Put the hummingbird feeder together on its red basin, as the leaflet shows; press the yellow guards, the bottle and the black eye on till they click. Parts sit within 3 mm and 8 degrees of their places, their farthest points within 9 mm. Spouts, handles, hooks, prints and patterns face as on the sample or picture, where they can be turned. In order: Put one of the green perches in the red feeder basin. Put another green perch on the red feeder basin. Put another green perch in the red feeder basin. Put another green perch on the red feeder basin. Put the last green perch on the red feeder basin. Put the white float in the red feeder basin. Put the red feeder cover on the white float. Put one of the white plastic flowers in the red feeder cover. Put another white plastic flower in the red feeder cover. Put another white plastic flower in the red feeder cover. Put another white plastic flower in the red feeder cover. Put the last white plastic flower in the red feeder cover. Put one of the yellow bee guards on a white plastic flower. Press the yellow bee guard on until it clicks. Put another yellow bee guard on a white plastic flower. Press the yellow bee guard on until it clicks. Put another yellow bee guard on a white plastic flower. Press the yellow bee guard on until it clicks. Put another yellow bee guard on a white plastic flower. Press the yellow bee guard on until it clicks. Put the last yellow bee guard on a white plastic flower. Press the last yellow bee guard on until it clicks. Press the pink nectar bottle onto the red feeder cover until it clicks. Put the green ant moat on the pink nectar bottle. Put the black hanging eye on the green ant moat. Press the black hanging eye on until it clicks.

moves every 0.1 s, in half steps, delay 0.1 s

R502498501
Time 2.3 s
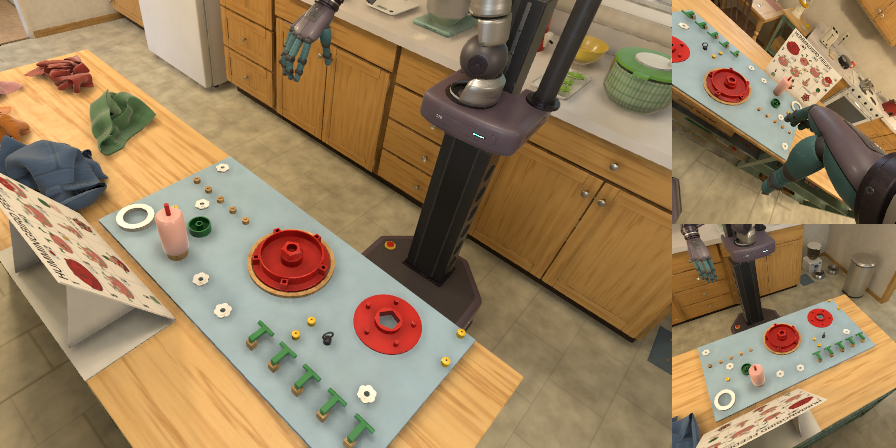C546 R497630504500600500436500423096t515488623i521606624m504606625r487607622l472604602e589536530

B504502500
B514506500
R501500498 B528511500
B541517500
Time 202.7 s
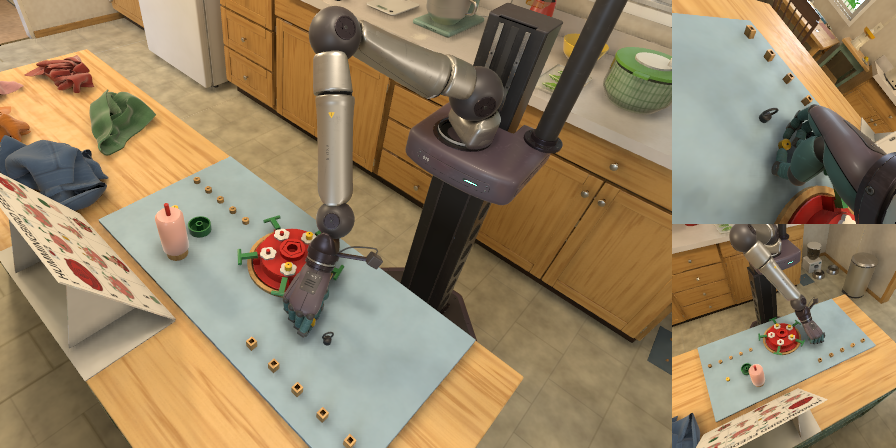C546 R506711378500600500458500409007t518531606i518562608m506543574r490540566l479539560e508591461

Rt500499500i500499499
Rt500502499i500498498m500500498r500500499l500500499
Rt501505498i501496497m500500497r500500497l500500497
Rt501505497i501495497m500500497l501500497
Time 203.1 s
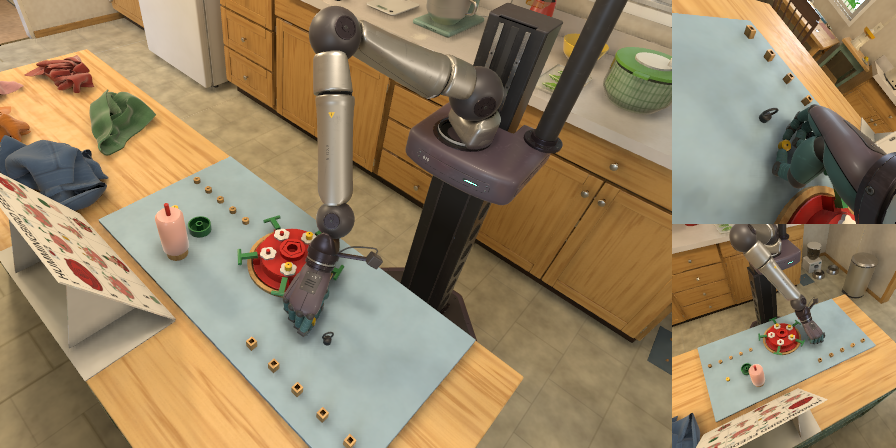C546 R506711378500600500458500409006t518531606i518560608m506544573r490540565l479539559e509591461

R502496501t500506498i501493498m500500497r500500497
R501482502m500500497r500500497l501501498
R499462504i501493497m500500497l501500498
R489434518500498500500m500500497r500500497l500500498
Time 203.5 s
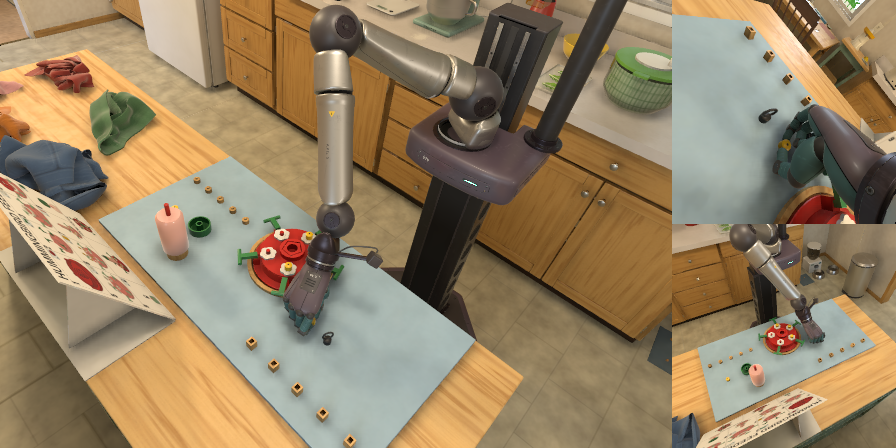C546 R506710378500600500458500409005t518532607i518559608m506544569r490540562l479540556e509591461

R478416536500494500500m500500497r500501497l500500498
R458420563500490500500
R445438585500486500500m500500497r500501497l500501498
R432460600500484500500
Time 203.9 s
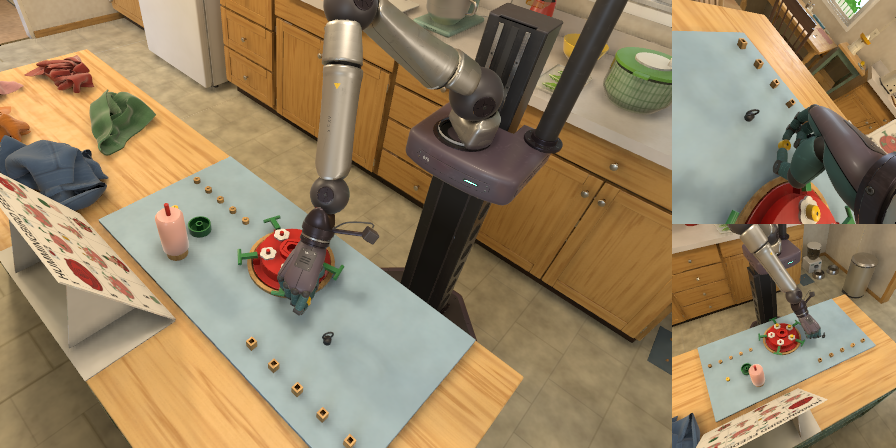C546 R503699383500600500460500408005t517532607i518559608m507544566r490541559l479540554e514578465

R426472607500484500500
R423476610500484500500t501505497m500501498r500501499l500501499
R426480609500484500500e520474542
R430490601500484500500e510486534
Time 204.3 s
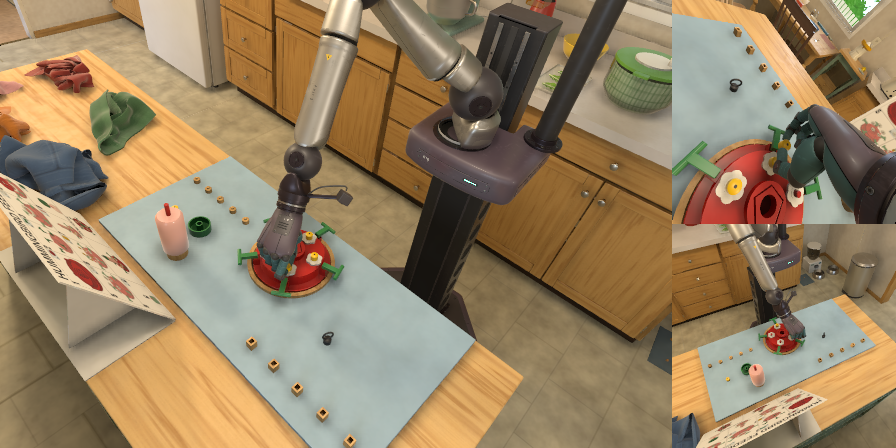C546 R490693402500600500470500405005t518532607i518560608m507544563r490541557l478541552e518572476

R439502589500486500500r499501499e501500521
R456518563e491512512
R478528536
R494524513502498501500
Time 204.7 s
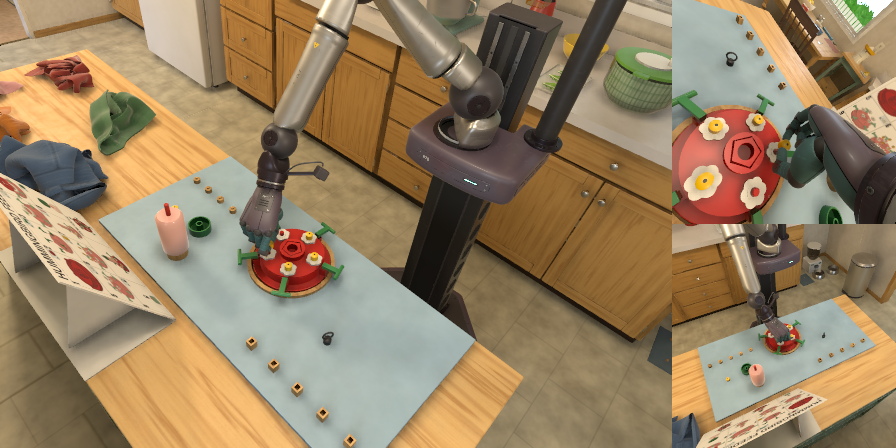C546 R480693415500600499476499403005t518532607i518560608m507545563r490542556l478542551e519570481

hold
R502504501
R502500501500500500500
hold
hold
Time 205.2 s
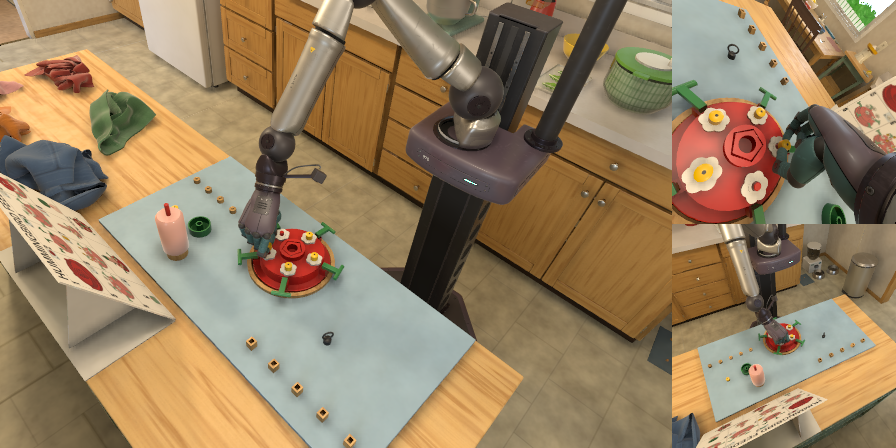C546 R479696416500600500477500403005t518532607i518560608m507545563r490542556l478542551e518572481

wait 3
R502500501499500502500
R502500499500500506500
R504502499
R504506499500500506500
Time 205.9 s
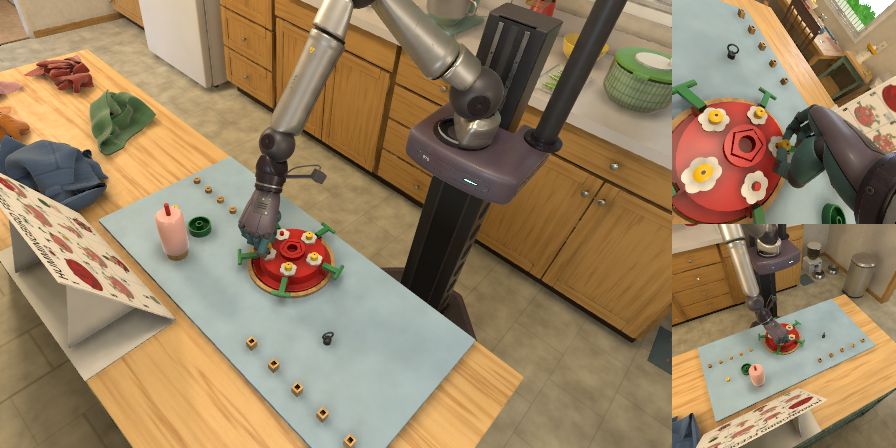C546 R479696416499600500477500403005t518532607i518560608m507545563r490542556l478542551e517573482

R502510499
R502514499
R502512499
hold
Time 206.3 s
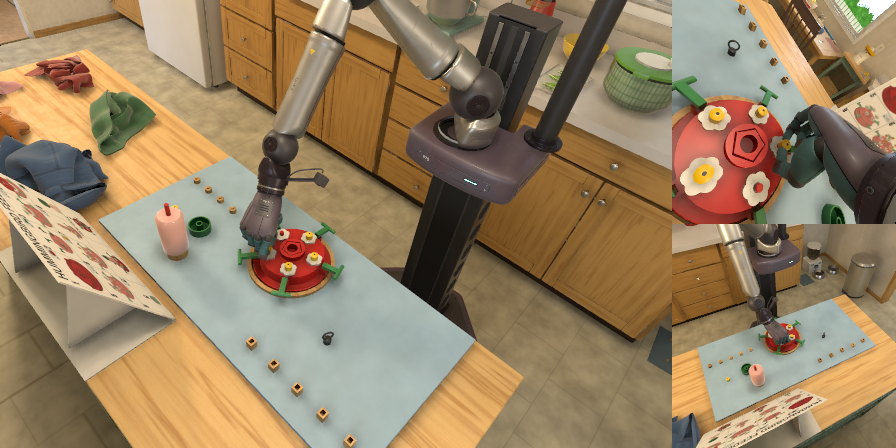C546 R479698416496600500477500403005t518532607i518560608m507545563r490542556l478542551e516574483

hold
hold
R501498504t499509495i502490494m500500501r500501500
R500498506t500510495i502489494r500500501
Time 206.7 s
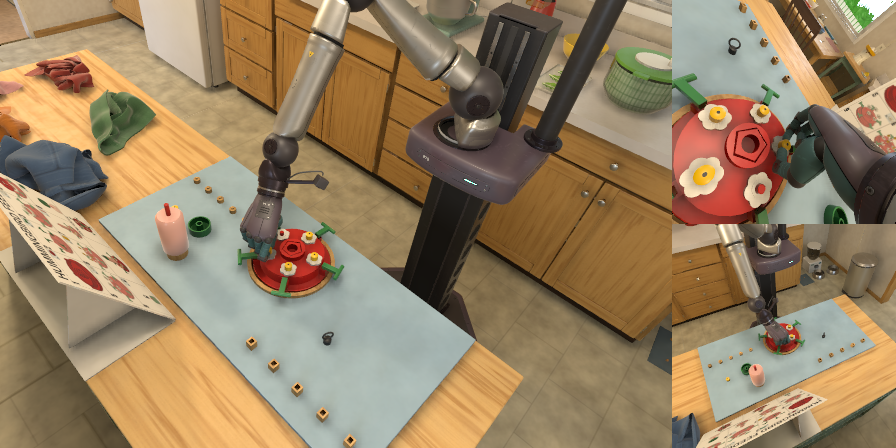C546 R479699416496600500477500403005t518532607i518560608m507545563r490542556l478542551e516575483

Rt500504498i501496498r500500501
Rt501499500i500501500m500500499r500499500
Rt501496501i500503500m500500499r500500499
Rt500494501i499505500
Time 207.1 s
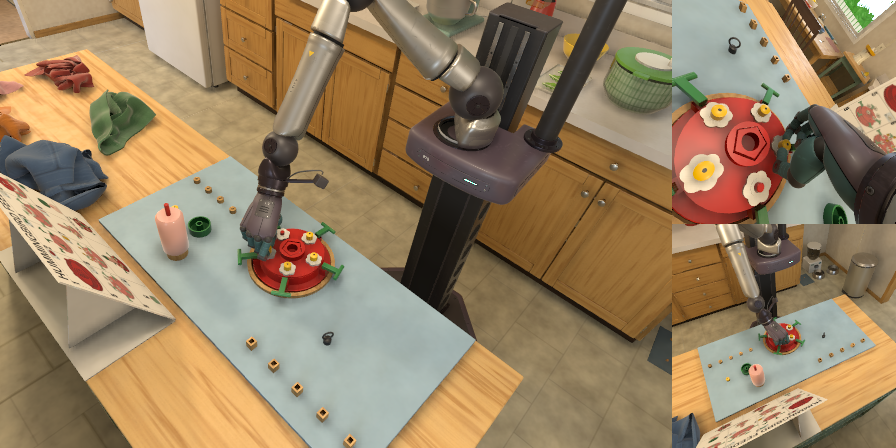C546 R479699416496600500477500403006t518532607i518561609m507545563r490542557l478542551e516575484

Rt499494500i499507499m500499505r500499502l500499501
Rt499498499i499504499m500498507r500498506l501498505
Rt500501499m500498508r500500505l500499504
R502496501m500500506r500500504l500499503
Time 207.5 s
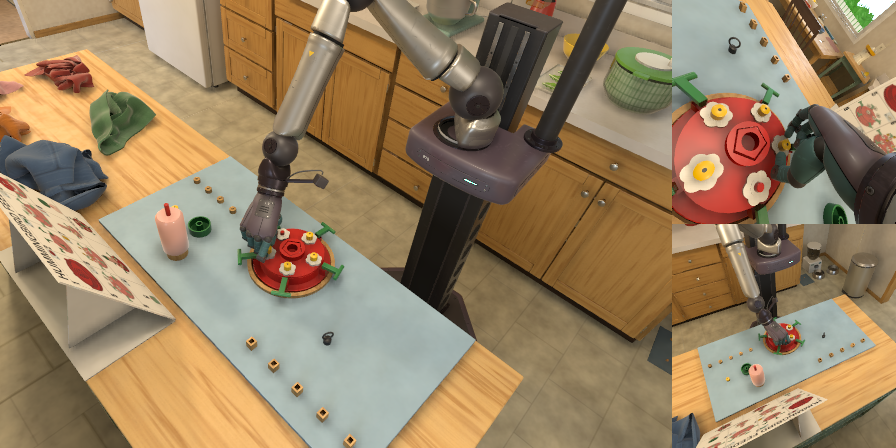C546 R479699416496600500477500403014t517526607i517567608m507543568r490540560l478540554e516575484

R501484502499500496500t500501500m500501504r500500502l500500502
R501472504500500494500t500505500i501495500m500501503r500499505l501499504
R499472502500500494500
Ri501495500r500500503
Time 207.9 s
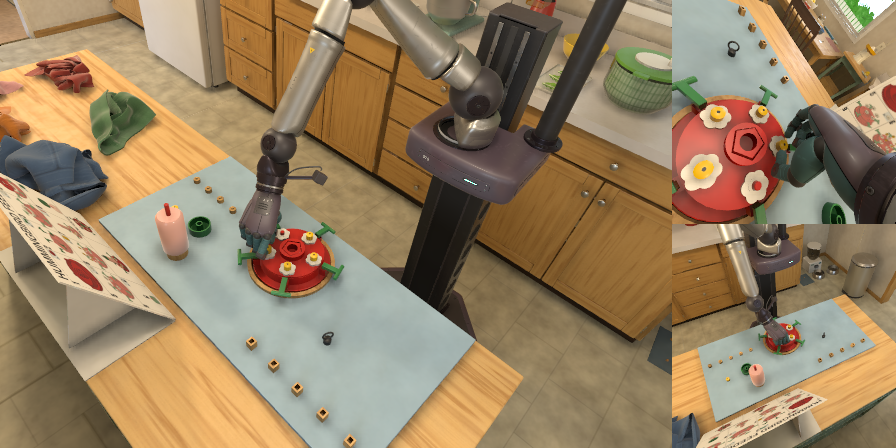C546 R479696417499600500477500403010t518529606i518564608m507543573r490540564l478539558e517573482

R502492501t500502500i500495500
Ri500495500
Rt500502500
Rt500503500
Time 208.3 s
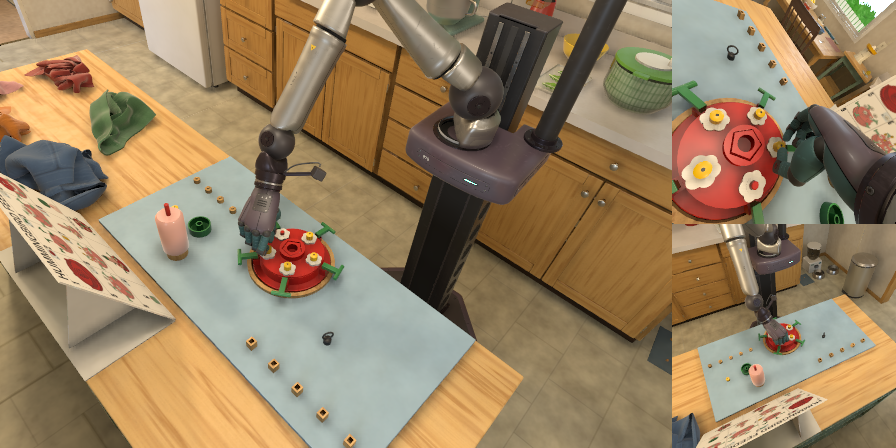C546 R479695417500600500477500403003t518533607i518558608m507543574r490540566l479539560e518571481

Rt500503500
Rt500501499i500498499
Rt501506496i502492496m500500498r500500498l500500498
R502500501t500501499i500497499m499500500r500500499l501500500
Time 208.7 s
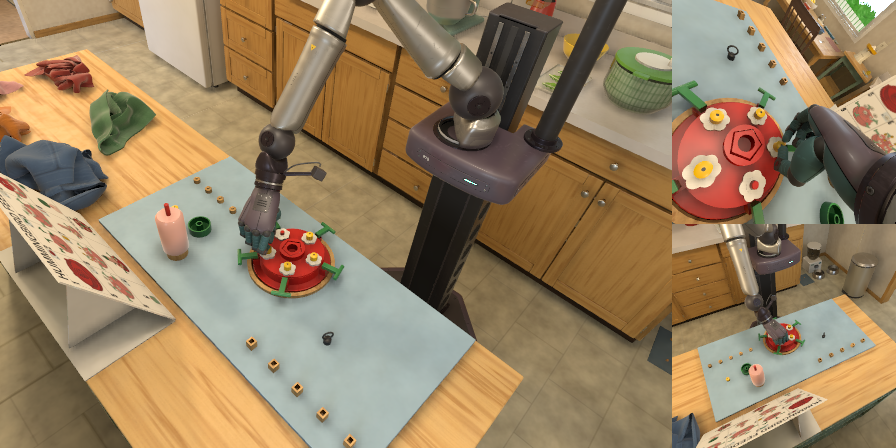C546 R479695417500600500477500403000t518535606i518557608m507543574r490540566l479539560e518571481

R502506501t501507497i501494497m500500498r500500498l500501498
R501514502t500499502i499505502m500500501r500500501l500500501
R501520502i499505502m500500501
R503522505t499497502
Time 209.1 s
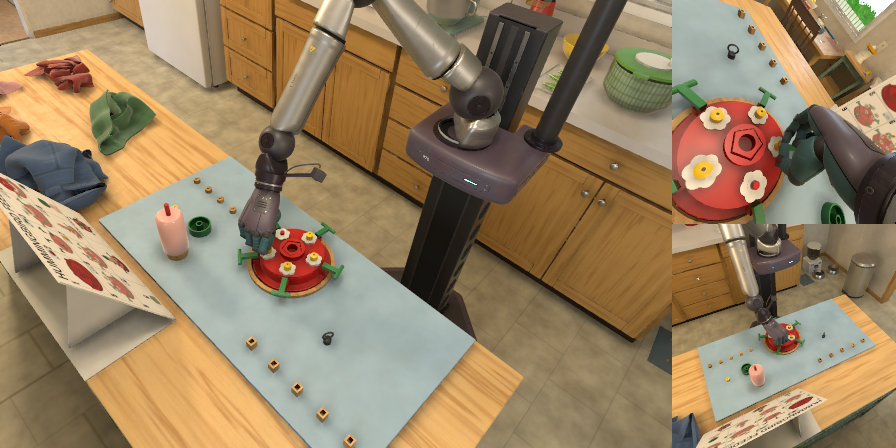C546 R479696417500600500477500403000t518539605i519554606m506543573r490540565l479539559e518572481

R503524505
R503530505i499504503
Rt499496503i499504504
R503526505t500499502i500502503
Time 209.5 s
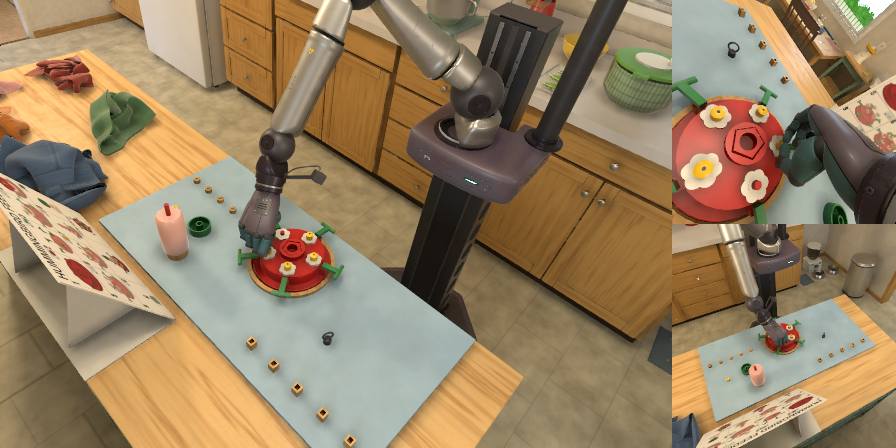C546 R479697417499600499477499403000t518539603i519555604m506543574r490540566l478539559e517574481

Rt500504500i500497501m500500497r500500497l501501498
Rt501509497i501493498
Rt502513495i502489497m500500497r500500497l501500497
Rm500500497r500500497l500500498
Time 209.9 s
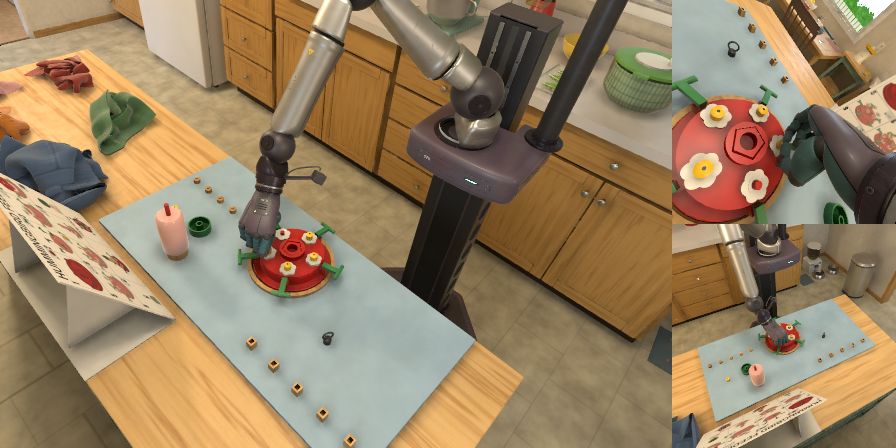C546 R479698417499600499477499403000t518541601i520553602m506543571r490540563l479540558e516574482

Ri501491498m500500497l500500498
Rt501509497i501492498m500500497r500500497l500500498
Rt501508498i501493499m500500497r500500497l501501498
Rm500500497l501501498
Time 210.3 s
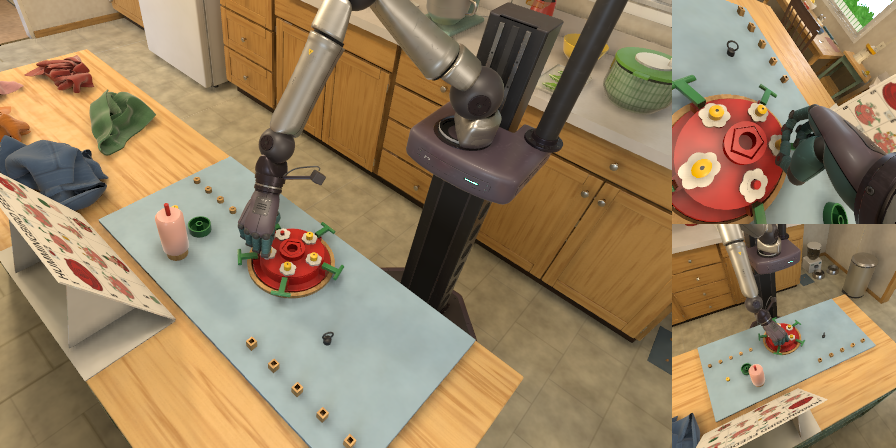C546 R478697417499600499477499403000t519542601i523553602m506544568r490540560l479540555e516574482

Rt500506499i497496501m500500497r500501497l500501498
Rm500500497l500500498
R501516504t502505500m500501498l500500498
R501506504m500501498r500501499l500501498e498504506
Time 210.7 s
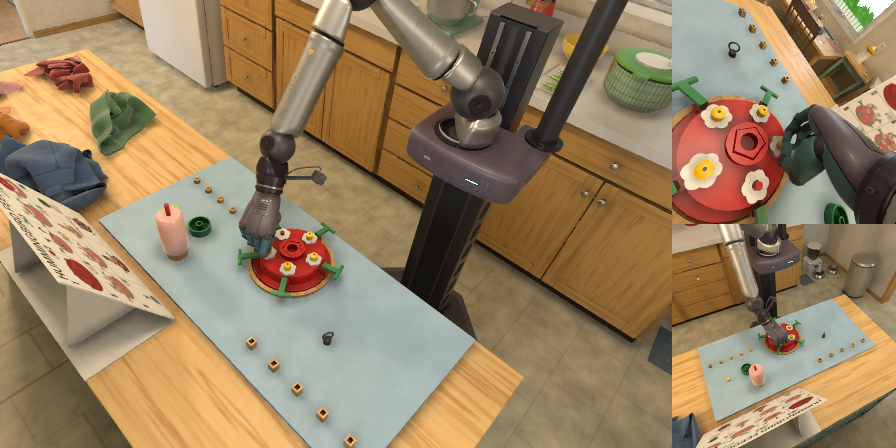C546 R479697417499600499477499403000t517542601i520553602m506544564r490541557l479541552e516574482

R501498502
R499488502i500496500m500501499
R498472501t502502500i500498501m500500501r500500501l500500501
R495454505500502500500t501497501i500502502m500499505r500498503l501497503
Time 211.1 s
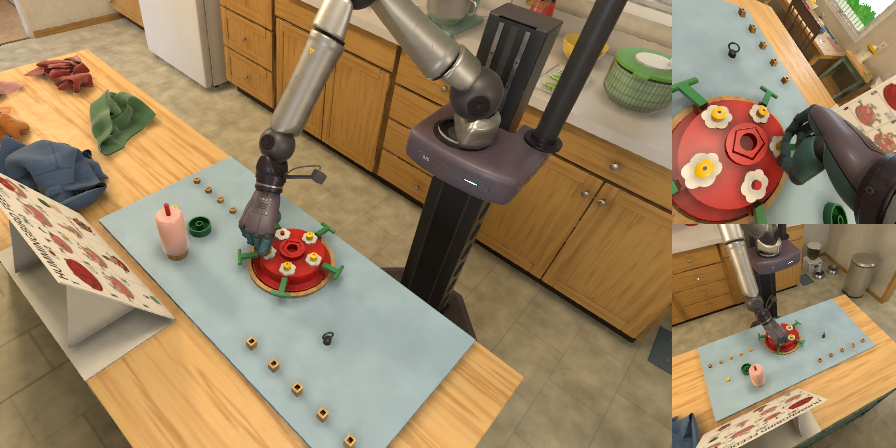C546 R479697417500600500477500403000t517542603i519553605m506545563r490542557l478542551e517573482

R470452521500510500500t500486504i498514503m500499509r500499505l501498505
R439464542500522500500t500485502i498515502m500499506l501498507e514482502
R410486559500532500500t499488502m500500506r500500503
R395504569500536500500m500500504r500500502
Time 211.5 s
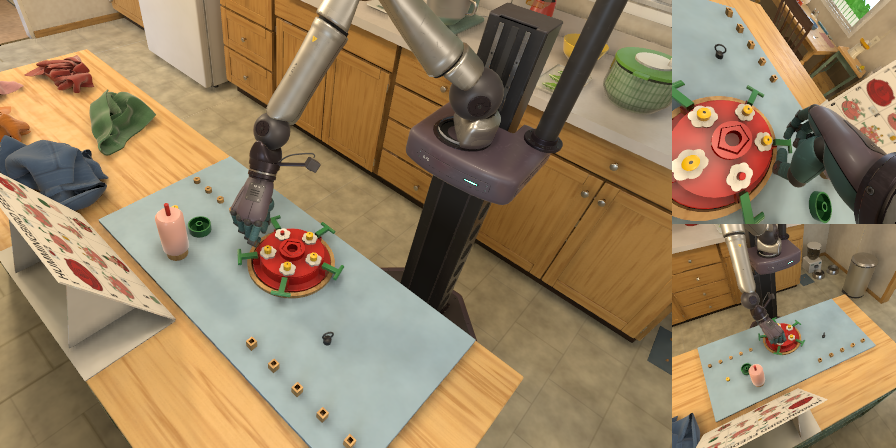C546 R473690420500600500470500404011t518529607i518566608m506543570r490540562l479539557e521568480

R390516572500538500500t500498500r500500502
R387520574500538500500r500500502l500500501e472538505
R388520572500538500500r500500502e470542504
R387518574499538502500r500500502
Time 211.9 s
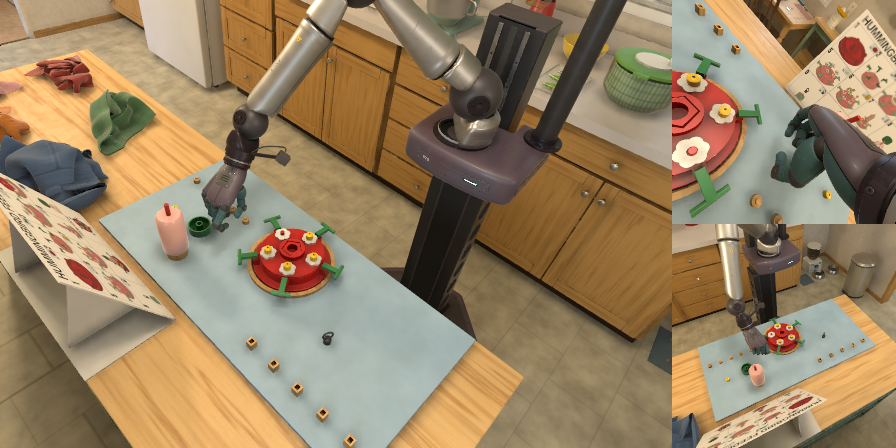C546 R455692432500600500451500413015t517526606i517568608m506544574r491540564l479539559e518572481

R387518574499538502500
R388520572499538502500
R388520572499538502500e470558482
R388520570502536501500e470564482
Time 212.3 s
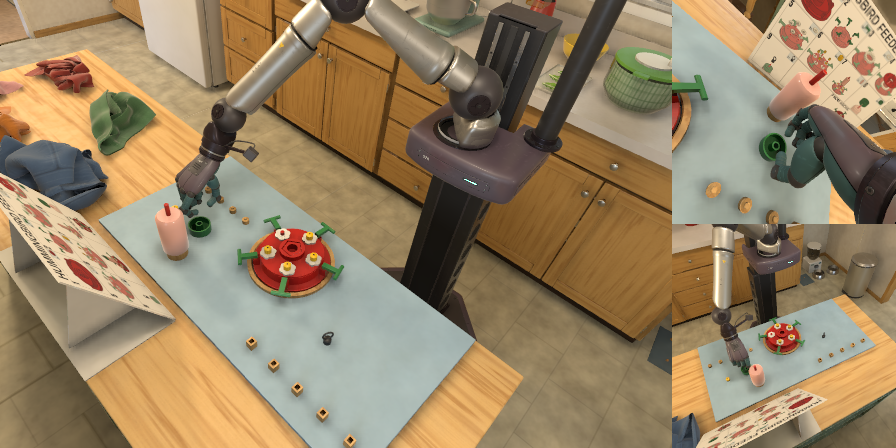C546 R436696444501600500433500425015t517526606i517568608m506544574r491540566l479539560e513580480

R397526568501534502500e467572485
R408536558501530502500e467578485
R437544541499522502500
R465544524499514502500
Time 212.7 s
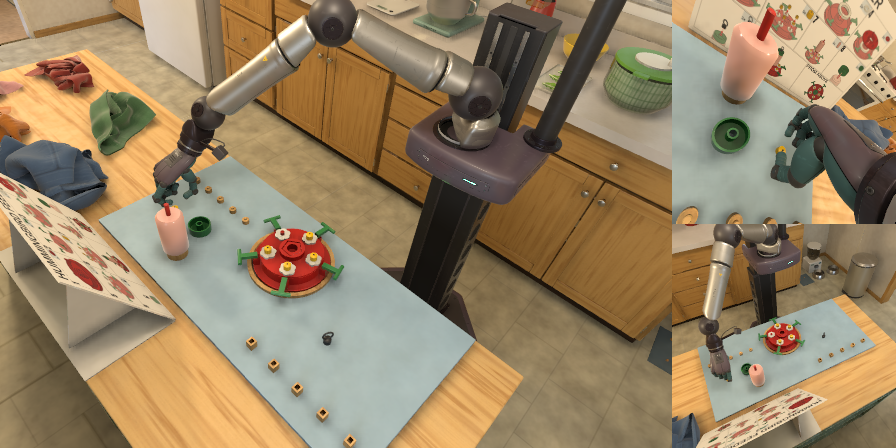C546 R419701454500600500421500439015t517526606i517568608m506544574r491540566l479539560e507591477

R487532509
hold
hold
hold
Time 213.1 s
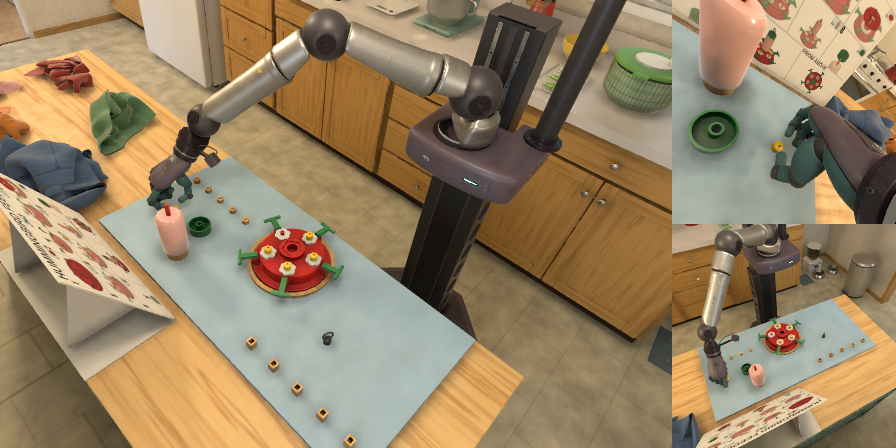C546 R416706456500600500418500443015t517526606i517568608m506544574r491540566l479539560e505598477

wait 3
R504510499
R507522498
R507530498
R504526499
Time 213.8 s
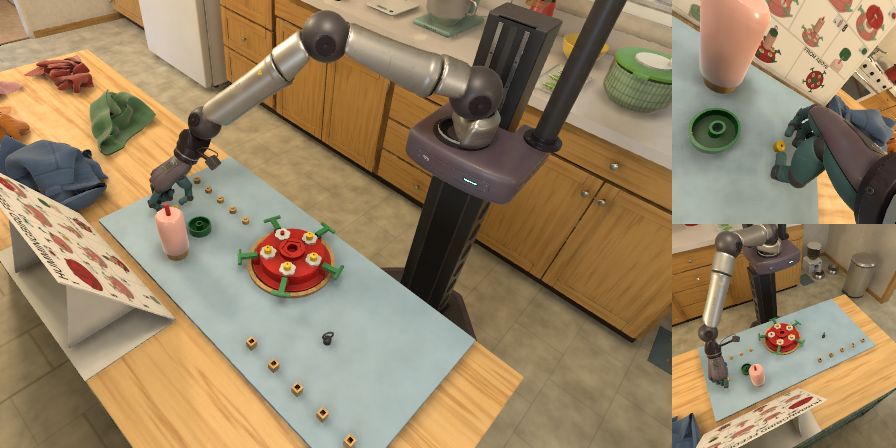C546 R416707456500600500418500443015t517526606i517568608m506544574r491540566l479539560e505599477

hold
R502506501
hold
Rt500505500i500495500
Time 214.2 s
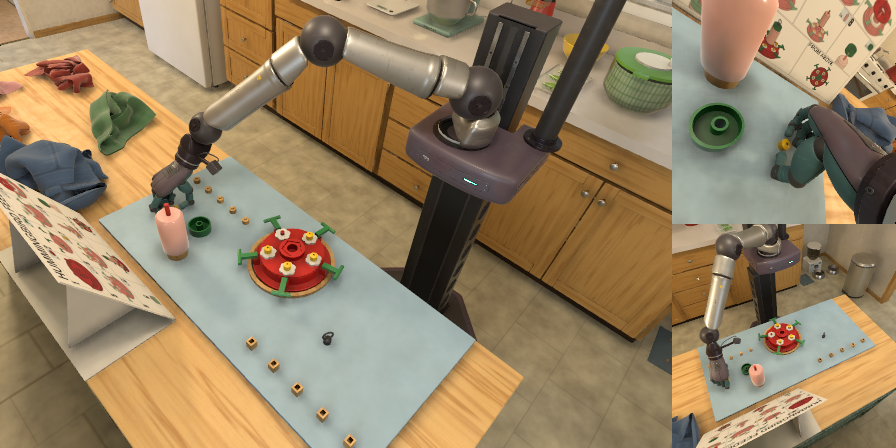C546 R416711456500600500418500443015t517526606i517568608m506544574r491540566l479539560e504602477

hold
hold
Ri501495500
Rt500501500i501495500
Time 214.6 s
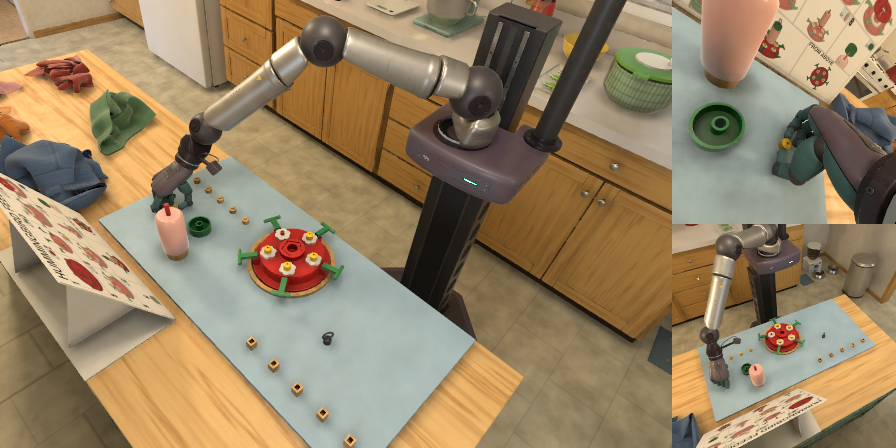C546 R416711456500600500418500443008t518531606i518564608m506544574r491540566l479539560e504602477

Rt500501500i501495500
Rt500499499i500500499
Rt500502498i500498498m500500499r500500499l500500499
Rt501504497i501496497m500500497r500500497l501500497
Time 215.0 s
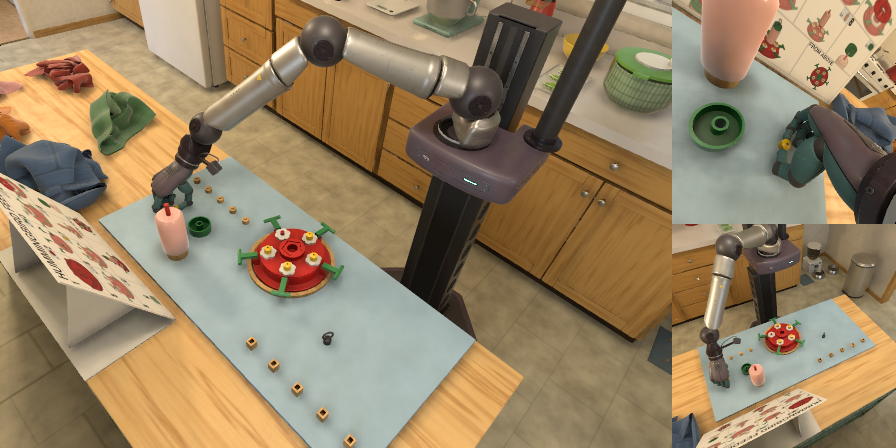C546 R416711456500600500418500443007t517530607i518560608m506544574r491540566l479539560e504602477

Rt501505498
R504494501t501505498i501494498m500500497r500500497
R504478499t500505499m500500497r499500497l501500497
R511460497m500500497
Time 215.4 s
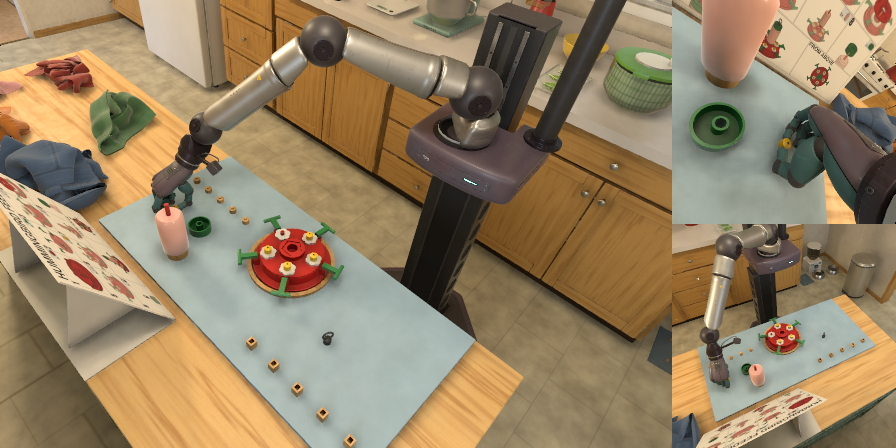C546 R416711456500600500418500443005t518532605i519560607m506544571r491540562l479539557e504602477

R537444487i501493497m500500497r500500497e520434501
R568440477500502500500m500500497r500501497l500500498e532410511
R600448464e540400521
R620460459m500500497r500501498l500501498e545404533
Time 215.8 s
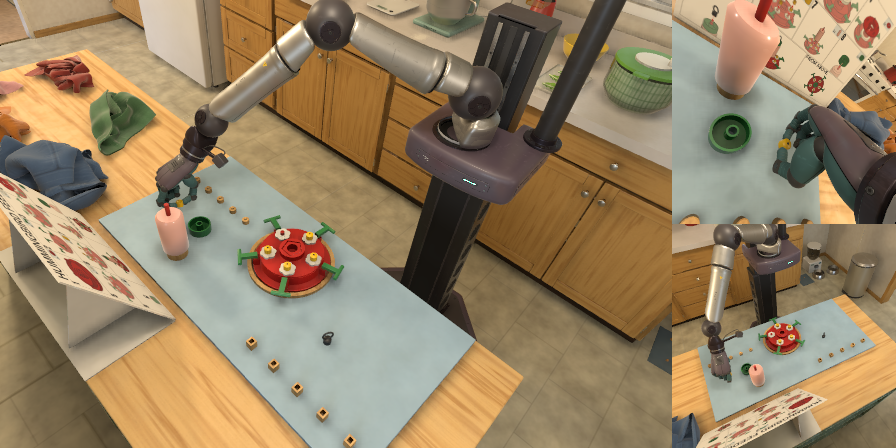C546 R422703454500600500418499443005t518532606i518560608m506544567r490540559l479539554e507593478

R630470456501502498500e545418543
R632474456m500500497r500501498l500501499
R632474454501504498500
R632474454
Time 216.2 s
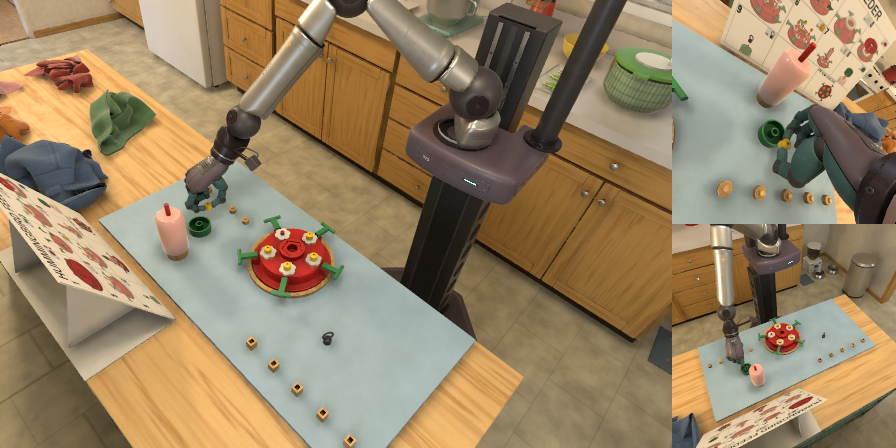C546 R440698448500600500417500444005t518532606i518560608m506544564r490541557l479540552e514579485

R632474454m500501499r499501499l500501499
R632474454500502500500e532484575
R632474454500502500500e528488559
R630476454500504500500e524490543
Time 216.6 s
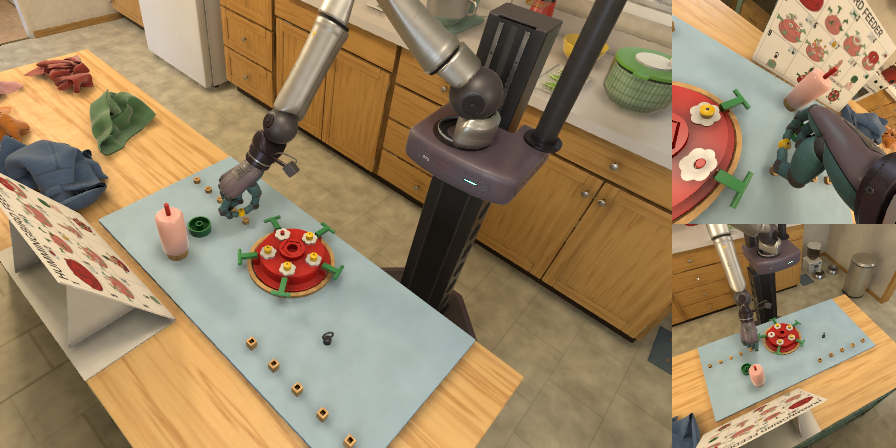C546 R461694440500600500416500446005t518532606i518560608m506544562r490542556l478541551e520573497

R623486458e512502532
R609502463e500516525
R575518474e485530517
R543530486e478538513
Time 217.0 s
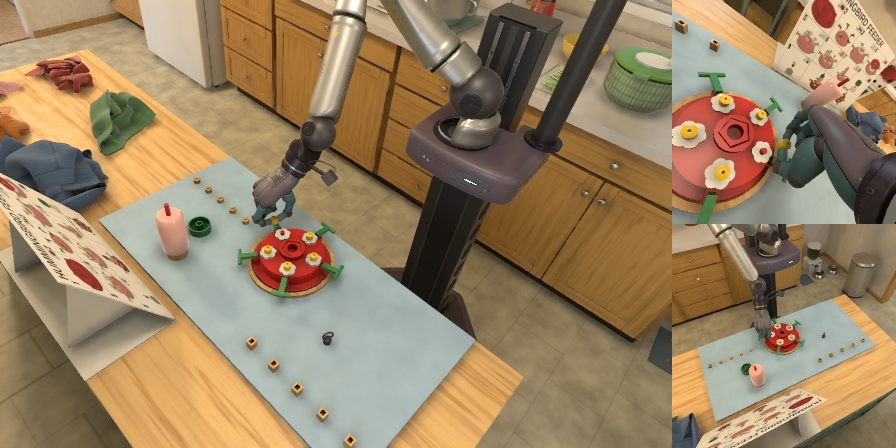C546 R481692433500600500415500447005t518532606i518560608m506545562r490542556l478541551e523573504

R516524494
hold
R502504501
hold
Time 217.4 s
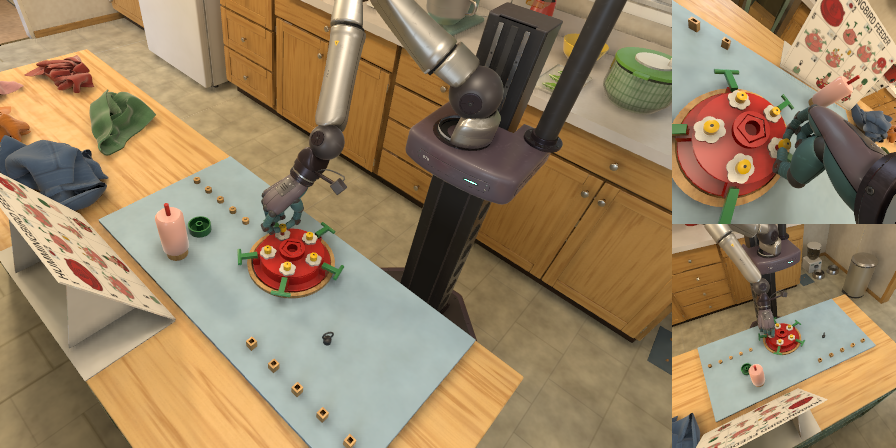C546 R486696431500600500415500447005t518532606i518560608m506545562r490542556l478541551e520578506

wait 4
R502500501501502502500
R502500501503502505500
R502502501504500507500
R502502501506500510500
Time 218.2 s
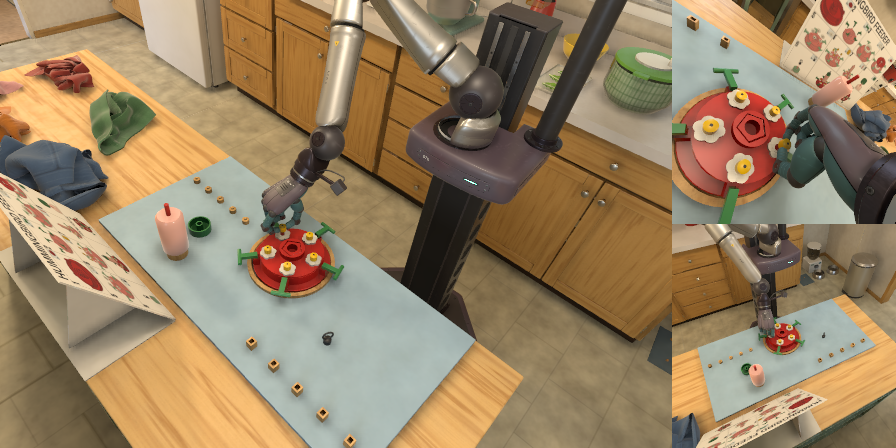C546 R486696431499600501415500448005t518532606i518560608m506545562r490542556l478541551e520579506

R504506501
R504508501503500505500
R502512501
R502514501
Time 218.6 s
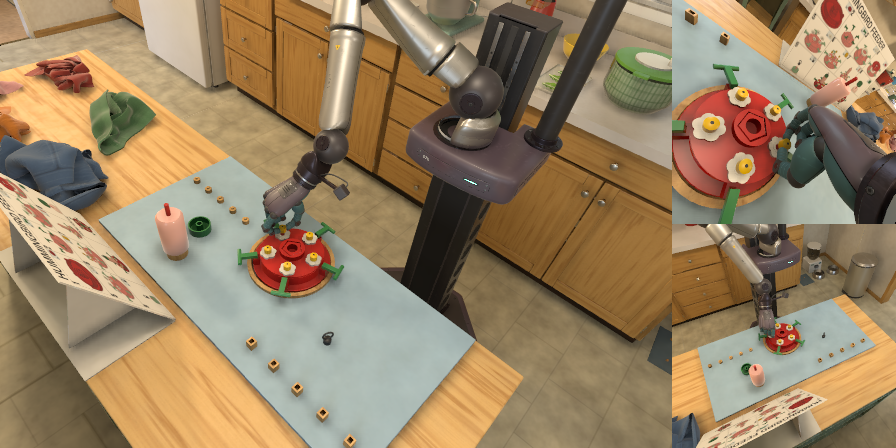C546 R486697431495600503415498447005t518532606i518560608m506545562r490542556l478541551e519580506

R502512501
hold
hold
hold
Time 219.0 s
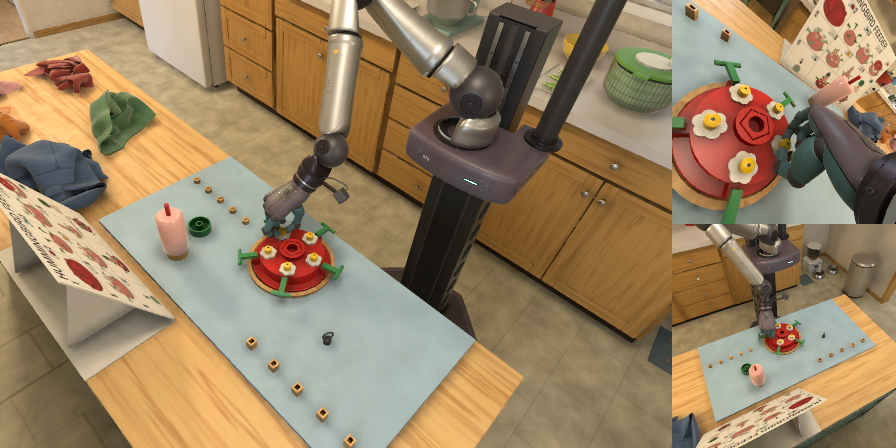C546 R486699431495600503415497447005t518532606i518560608m506545562r490542556l478541551e517583506

Rt500503498i501495497l500501500
Rt500501499i500498499l500501500
Rt500499500i500501500l500499500
Rt500496501i500503500l500499500
Rt500495500i500505500
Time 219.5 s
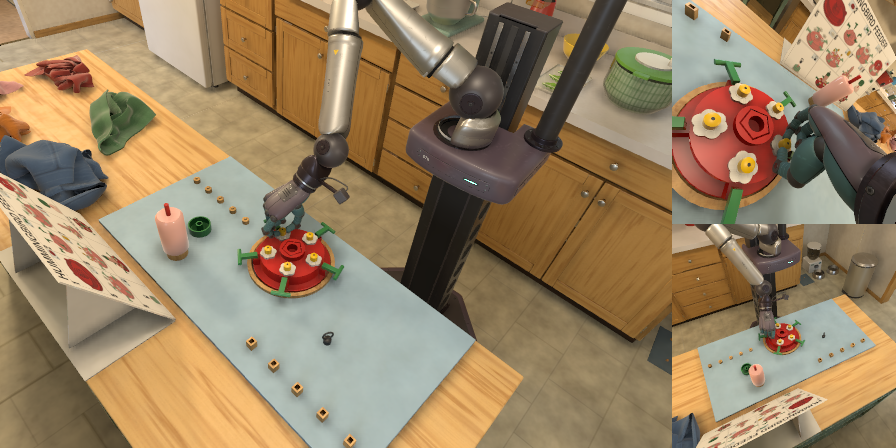C546 R486699431495600503415497447006t518532606i518561608m506545562r490542556l478542551e517583506

hold
Ri499503500m500499504r500498502l501499502
Rt499500500m500498507r500498506l501499505
Rm500499509r500500505l501499505
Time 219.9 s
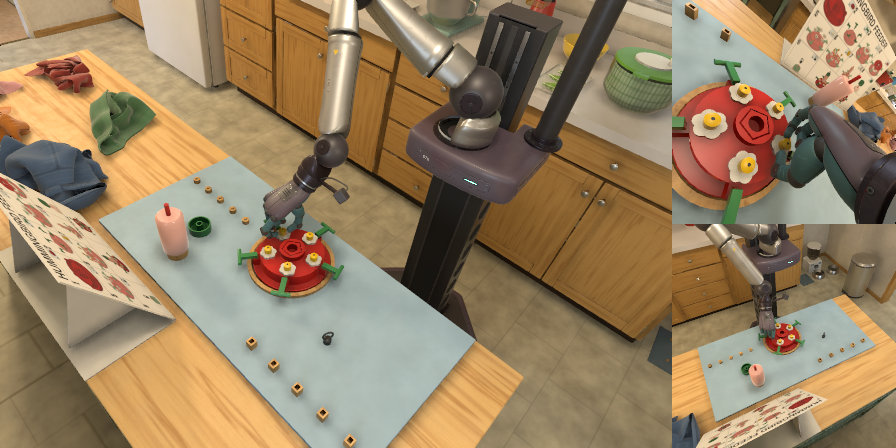C546 R486699431495600503415497447013t518527606i518566608m506544563r490542556l478541551e517583506

R501490502499500498500r500500504
R501482502497500495500m500501505
R501476504494500492500r500500502l500500502
R501476502494500492500r500500502
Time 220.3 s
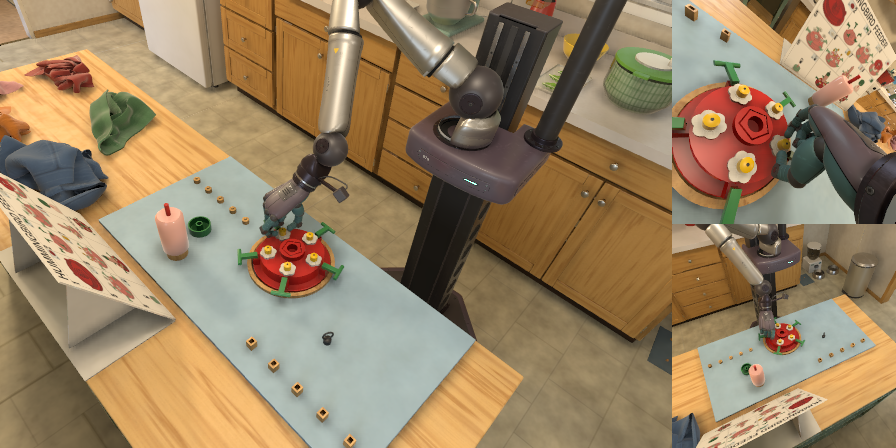C546 R486698432496600503415498448012t517528606i517566608m506543572r490541562l478540556e518582506

R501482502r500500502
Rr500500502l501500502
R502496501499500498500r500500502
Rt500505500i500495500r500499502
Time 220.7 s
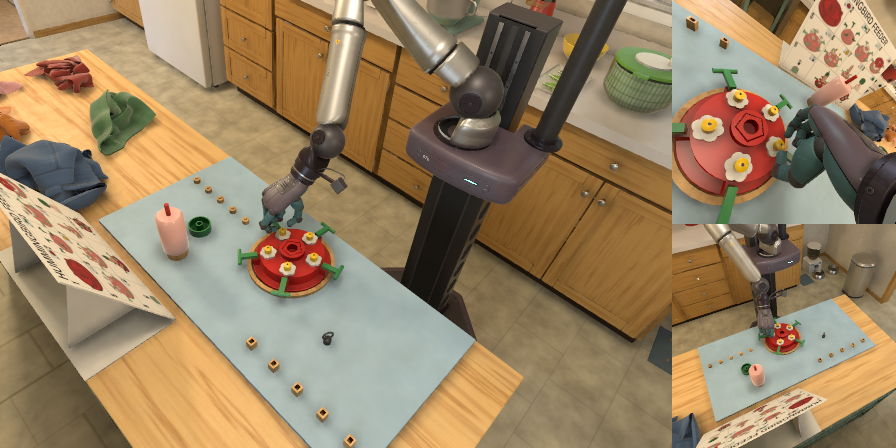C546 R486695432499600500415500448012t517528606i517566608m506544574r490541564l478539558e521578506

R502498501
Ri501495500
Ri501494500
Rt500501500
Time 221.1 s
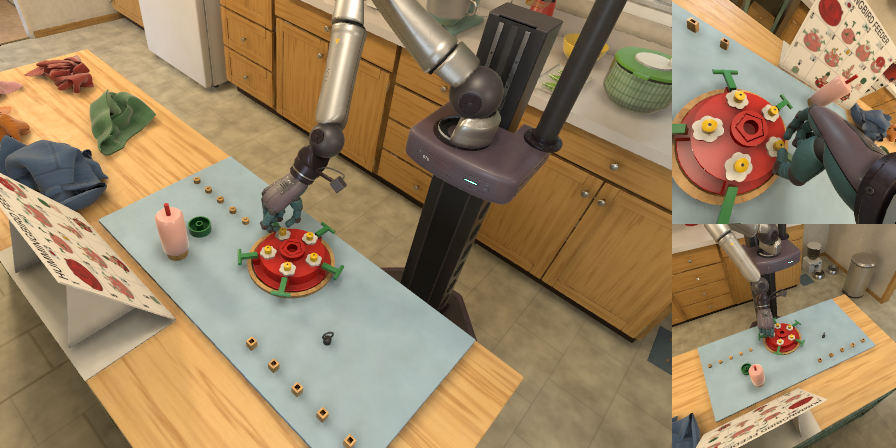C546 R486695432500600500415500448006t517532606i518562608m507544574r490540566l479539559e521577506

Rt500501500
Rt500503500
Rt500503500
Rt501503499i501496498r500500499
